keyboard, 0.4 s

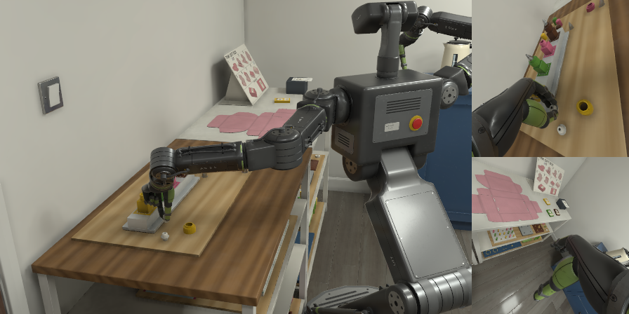R 612 393 1925, 0 100 0, -34 0 94, 96, tips 15 -12 123, 21 106 124, 4 106 125, -13 107 122, -28 104 102. L -213 641 1215, 0 100 1, 36 1 -93, 9, tips 16 -35 124, 23 -58 125, 6 -60 126, -10 -40 62, -21 -39 55. Base. Camera 707, -1 36 93, 100 3 0

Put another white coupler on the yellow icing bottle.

L> a30 r66 w26 x9 thumb -1 -2 0 ring 0 -1 -3 little -1 -2 -3
